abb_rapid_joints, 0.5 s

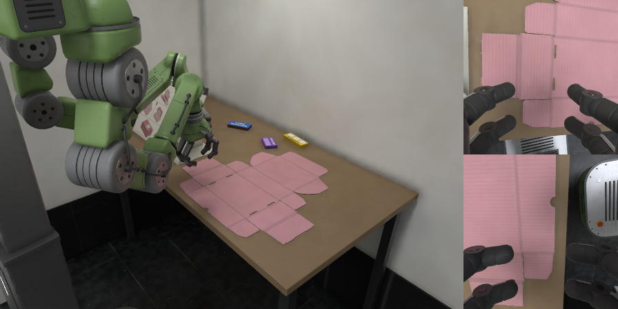R joints -26 -22 65 76 114 151 -31, 429 -42 947, 9 -1 -100, -99 12 -9, 44, tips 18 -30 130, 18 30 130, -18 30 130, -18 -30 131. L joints -7 -4 55 69 141 136 -135, 547 85 971, 18 -23 -96, -12 -97 21, 50, tips 18 33 146, 18 -33 146, -18 -33 146, -18 33 146. Torso joints 753. Base. Camera -244 -826 1541, 63 60 -49, 69 -73 0
T_ROB_R: MoveAbsJ [-26.3,-22.4,65.3,75.5,113.7,151.4,-31.0], vmax, fine, tool0;
T_ROB_R: g_MoveTo 44.1;
T_ROB_R: Set_thumb [18.4,-30.3,130.2];
T_ROB_R: Set_index [18.4,29.8,130.2];
T_ROB_R: Set_middle [-18.4,29.8,130.2];
T_ROB_R: Set_ring [-18.4,-29.8,130.6];
T_ROB_L: MoveAbsJ [-7.3,-4.2,55.1,68.7,141.1,136.2,-134.8], vmax, fine, tool0;
T_ROB_L: g_MoveTo 50.1;
T_ROB_L: Set_thumb [18.4,33.1,146.4];
T_ROB_L: Set_index [18.4,-33.0,146.3];
T_ROB_L: Set_middle [-18.4,-33.0,146.3];
T_ROB_L: Set_ring [-18.4,33.0,146.3];
Set_torso [753.0];
Set_base [0.0,0.0,0.0];

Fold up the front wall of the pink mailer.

T_ROB_R: MoveAbsJ [-26.5,-22.3,65.3,75.4,113.5,151.5,-30.9], vmax, fine, tool0;
T_ROB_R: g_MoveTo 44.3;
T_ROB_R: Set_index [18.4,30.1,130.3];
T_ROB_R: Set_middle [-18.4,30.1,130.3];
T_ROB_R: Set_ring [-18.4,-29.6,130.3];
T_ROB_L: MoveAbsJ [-7.1,-4.3,55.1,68.7,141.2,136.2,-134.9], vmax, fine, tool0;
T_ROB_L: g_MoveTo 50.2;
T_ROB_L: Set_thumb [18.4,33.1,146.5];
T_ROB_L: Set_index [18.4,-33.0,146.0];
T_ROB_L: Set_middle [-18.4,-33.0,146.0];
T_ROB_L: Set_ring [-18.4,33.0,146.0];
Set_base [-14.0,-85.3,-0.6];
